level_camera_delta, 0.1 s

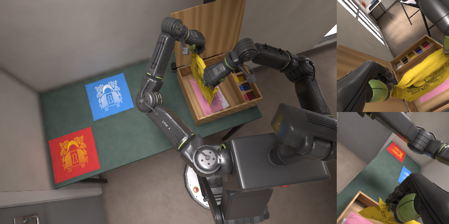R 163 846 405, 1 100 2, -94 1 -35, 0, tips 15 39 122, 21 46 124, 4 44 124, -13 47 121, -28 49 109. L 96 843 575, -1 100 -1, -95 -1 -32, 0, tips 16 -61 117, 21 -65 124, 4 -56 123, -12 -60 122, -28 -62 109. Base. Camera 1194, -3 95 32, 100 3 0

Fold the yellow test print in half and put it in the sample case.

R501505501500500500500t504526487i497482491m501493496l500500500 L502507501500500500500t503486491i499515495m501503498r500499500l500500500 B500500500
